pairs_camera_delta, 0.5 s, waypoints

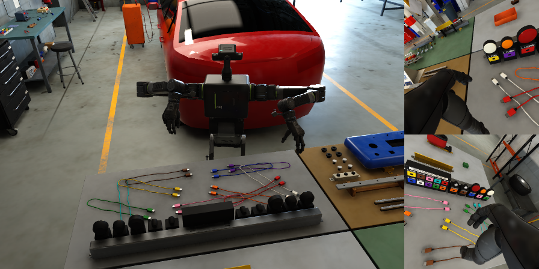R -138 -30 1628, 10 84 53, -34 53 -78, 45, tips 15 17 124, 23 77 125, 6 78 125, -10 40 66, -21 39 59. L 475 62 1657, -8 87 49, -54 -45 71, 96, tips 15 12 123, 24 -105 124, 6 -106 125, -10 -40 66, -21 -39 60. Base. Camera 1191, -3 -84 -55

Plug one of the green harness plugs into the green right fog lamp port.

R: position x=+55 y=+181 z=+82 rotation rx=-1.0 ry=+11.4 rz=+3.9 grip=+4 thumb thumb_x=+0 thumb_y=-3 thumb_z=+0 index index_x=+0 index_y=+2 index_z=+0 middle middle_x=+0 middle_y=+1 middle_z=+0 ring ring_x=+0 ring_y=+0 ring_z=+0 little little_x=+0 little_y=+0 little_z=+0 | L: position x=+0 y=+0 z=+0 thumb thumb_x=+0 thumb_y=+0 thumb_z=+0 index index_x=+0 index_y=+0 index_z=+0 ring ring_x=+0 ring_y=+0 ring_z=+0 little little_x=+0 little_y=+0 little_z=+0
